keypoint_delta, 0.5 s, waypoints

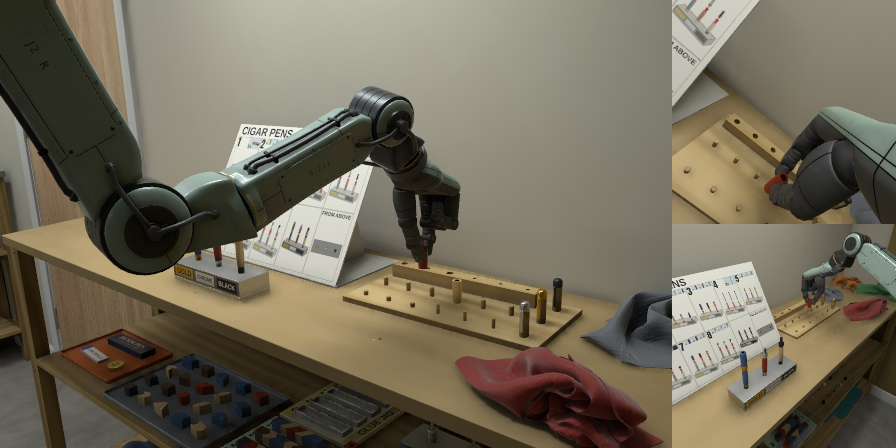R 127 306 985, 5 100 5, 61 -7 79, 1, tips 19 42 148, 22 70 150, 8 54 76, -13 51 68. Camera 414, -1 26 97, 100 4 0

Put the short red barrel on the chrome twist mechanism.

R390473550502499503496500496t503511497i501489496m500500500r500502500
